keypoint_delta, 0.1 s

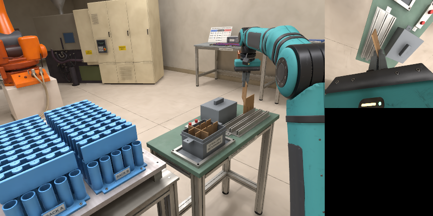R 381 338 1041, -1 100 4, -98 -2 19, 2. Camera 536, -3 38 92, 100 8 0

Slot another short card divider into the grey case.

R450500456494501507502501498
